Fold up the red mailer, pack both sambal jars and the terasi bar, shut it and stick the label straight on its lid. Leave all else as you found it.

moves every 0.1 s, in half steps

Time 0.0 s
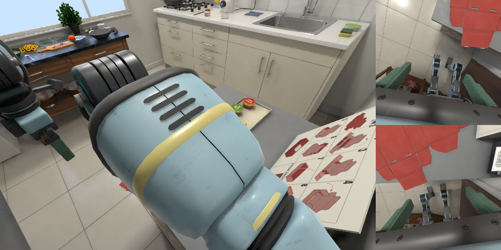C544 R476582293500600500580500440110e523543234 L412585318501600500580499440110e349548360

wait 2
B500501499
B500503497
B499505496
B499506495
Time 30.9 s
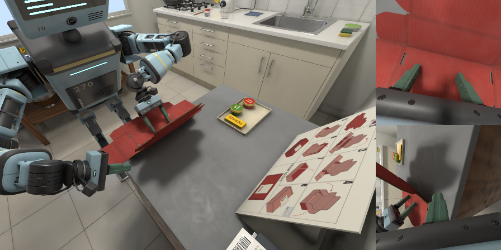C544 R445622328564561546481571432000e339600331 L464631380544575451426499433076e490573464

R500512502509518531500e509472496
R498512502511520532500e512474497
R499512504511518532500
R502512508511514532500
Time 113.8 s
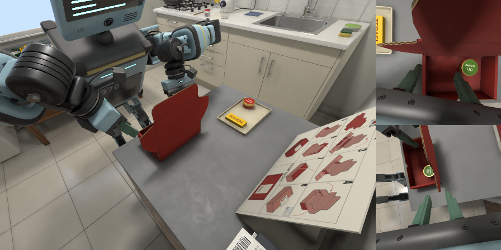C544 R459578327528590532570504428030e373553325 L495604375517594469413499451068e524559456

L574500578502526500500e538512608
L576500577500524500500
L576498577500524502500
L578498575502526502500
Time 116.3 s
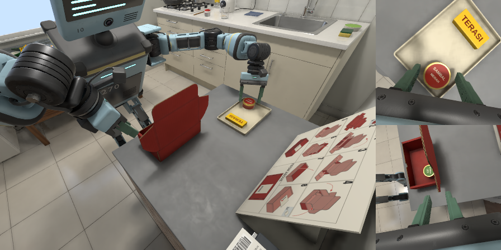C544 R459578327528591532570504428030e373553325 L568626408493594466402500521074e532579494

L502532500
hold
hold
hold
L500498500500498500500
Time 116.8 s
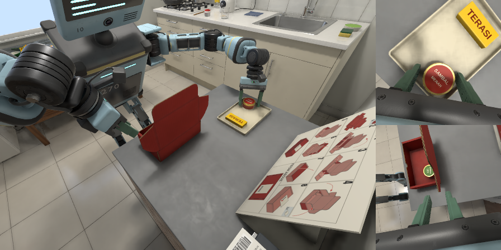C544 R459578327528591532570504428030e372553325 L568630408493594466402500521074e532580494

L500500500500498500473
hold
hold
hold
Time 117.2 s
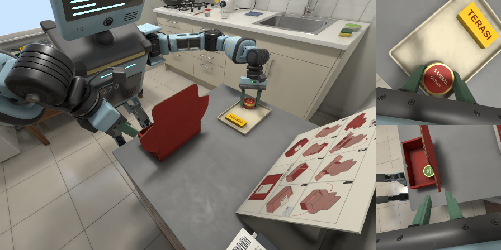C544 R459578327528591532570504428030e372553325 L568630408493594466402500520057e532580494

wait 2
L500494500
L497466503
L493436506
L492422510
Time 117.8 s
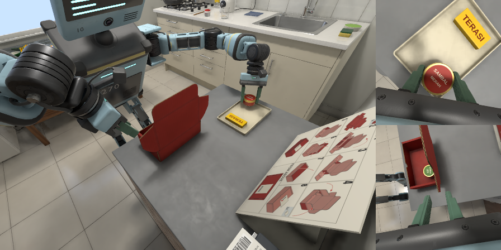C544 R459578327528591532570504428030e373553325 L568623409494594465402501520057e532578495

L490422510
L492422508
L493428506e498468500
L495454503
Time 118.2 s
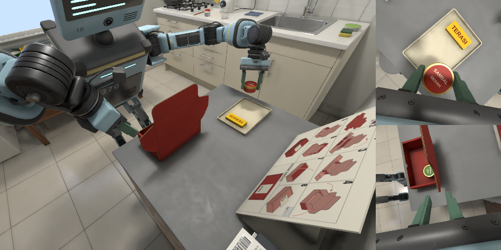C544 R459578327528591532570504428030e372552325 L566606411494594466402501520057e532572495

hold
hold
hold
L461500492500490500500
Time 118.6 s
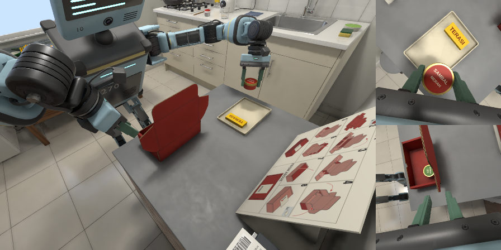C544 R459578327528591532570504428030e372552325 L566604411494594466402500520057e532571495

L420500483500478500500
L403498478500474500500
L404498480500474500500
L405500478502474500500e497488505
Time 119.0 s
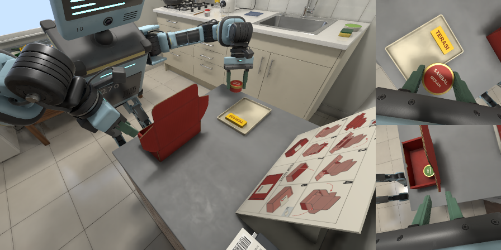C544 R459578327528590532570504428030e372552325 L546604407500594465400501502057e531571500

L407500477500474500500e499484494
L408500471500472500500
L411500466500470502500
L414500455500470502500
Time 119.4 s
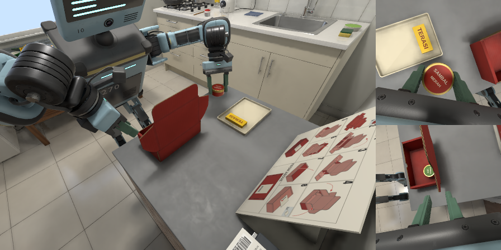C544 R459578327528591532570504428030e373553325 L526604401507594466402501481057e531568496

L420502446500468500500
L425502439500466500500e492470410
L430502433500466500500
L433500429500466500500
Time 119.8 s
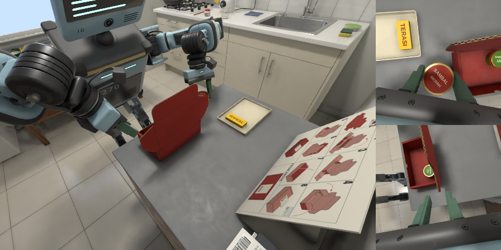C544 R459578327528591532570504428030e373553325 L509605388515594469409500458057e530562477

L433502429498466500500
L433506429498468500500
L438514432500470500500e460488402
L453542445500476500500e467502423
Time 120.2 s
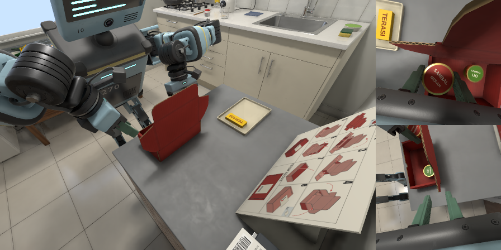C544 R459578327528591532570504428030e373553325 L495607373522594473423500437057e523559454

L468568458498484498500
L484582475
L493580485
L498570492
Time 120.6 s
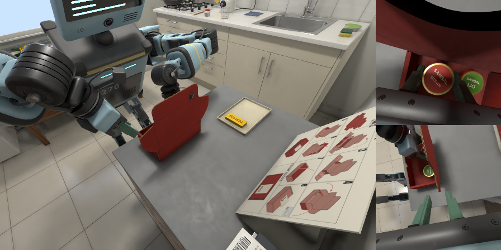C544 R459578327528591532570504428030e373553325 L490623366524594474427500431057e520567445

L500554498500500500500e501522496
L500528502
hold
L500500500
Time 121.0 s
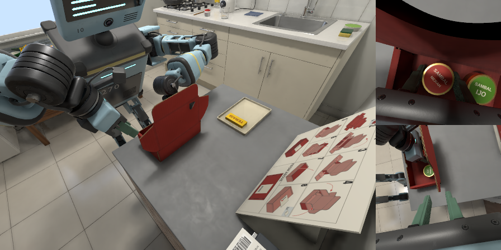C544 R459578327528591532570504428030e373553325 L490630366524594474427500431057e520570444

hold
L500500500500500500511
hold
hold
hold
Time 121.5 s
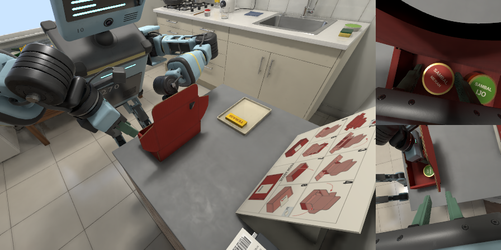C544 R459578327528591532570504428030e373553325 L490630366524594474427500431068e520570444

L500492500
L501456506
L505416511
L508398517500504500500
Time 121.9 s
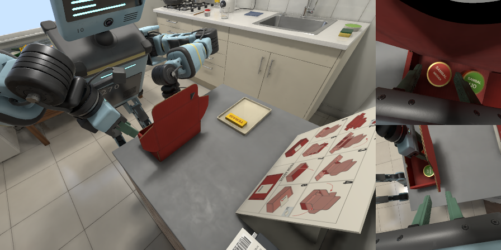C544 R459578327528590532570504428030e373553325 L491618368524594474427500432068e520566446

L511406522502510500500e504452530
L521434530502522502500e514466544
L530464534502532502500
L534486535502536500500
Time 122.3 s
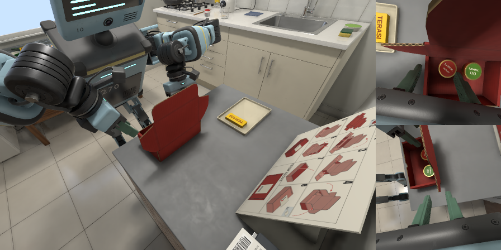C544 R459578327528590532570504428030e372553325 L496606374519594471416500446068e523559456

L532496534504538499500
L530498534504538499500
L530500534502536502500
L530500534502536502500
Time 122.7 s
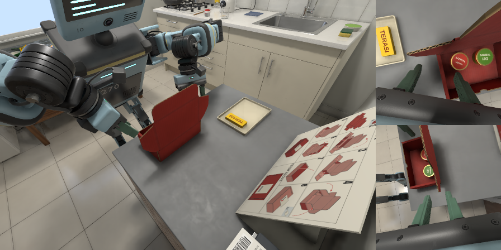C544 R459578327528590532570504428030e373553325 L503605382510594469404501472068e528562468

L532498534502538500500
L534498533504538499500
L534498532504536499500e508506543
L535500527502536502500
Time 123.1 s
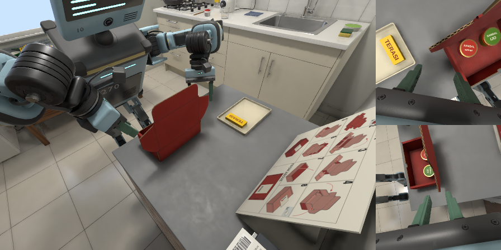C544 R459578327528590532570504428030e372553325 L510605389502595469400502500068e531565478

L538498522502538502500
L539500518502538500500
L541500511502538500500
L544500507504538499500
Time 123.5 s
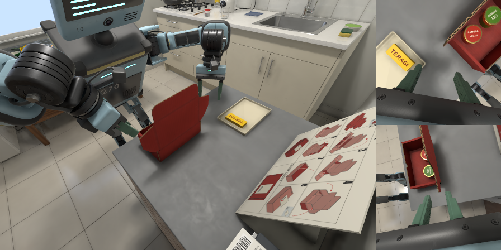C544 R459578327528591532570504428030e372553325 L519605392494596471404502528068e532568483

L548498502502538500500
L550500493502536500500
L553500488502536500500
Re500502500 L555500482502538500500e496496462
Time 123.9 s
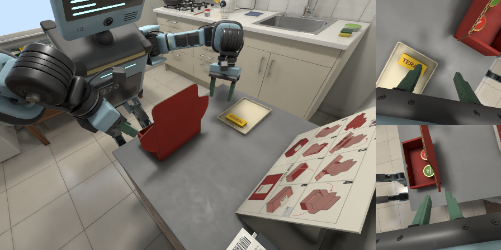C544 R459578327528591532570504428030e372553325 L531604390486596476416502554068e532570480

L556500477502538500500e494494452
L558498477502536500500e492494444
L555498480502534500500
L534500486500522500500
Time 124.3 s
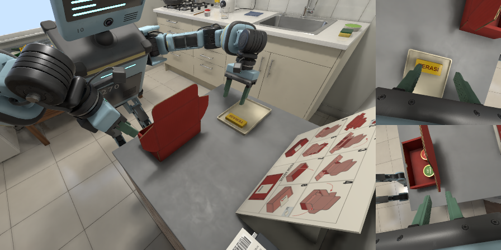C544 R459578327528591532570504428030e373553325 L543604386481596482433500574068e530568469

L511502495500508498500
L502500500
hold
L500500500500496500485
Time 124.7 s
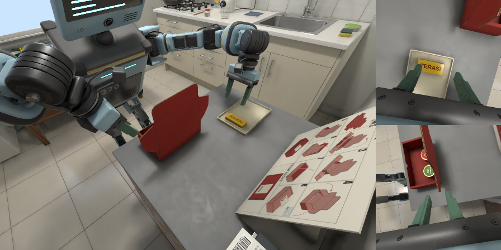C544 R459578327528591532570504428030e373553325 L543604385481597482433501575067e529568467

L500502500504484499500
L502504502506470499500
L502506500506464501500
L502506502508464500500
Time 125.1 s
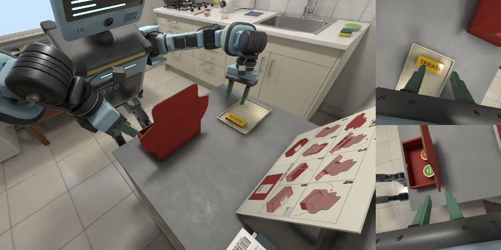C544 R459578327528591532570504428030e373553325 L543605386485597482419498558053e529568468

L502508502508464498500
L502506500508464498500
Re500500500 L500506500506464501500e498490500
L500506500506464501500
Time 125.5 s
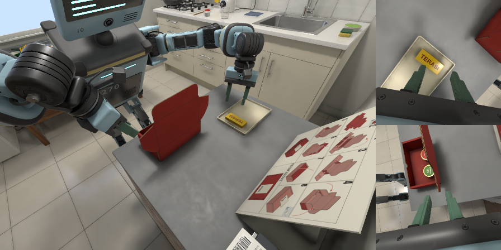C544 R459578327528591532570504428030e373553325 L544607386490598484406496534053e529567468

L502506502508462500500
L502506502508462498500
L502506502508464498500
L502504502506464501500
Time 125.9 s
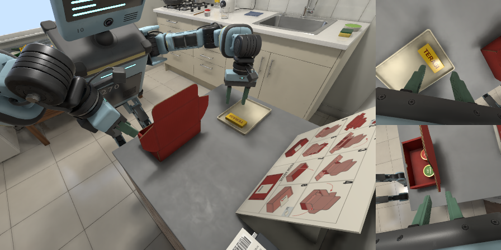C544 R459578327528591532570504428030e373553325 L544608386494599487400495506053e529567467

L502504500506464501500
L502506502508464498500
L502506502508464498500
L502506500506464501500
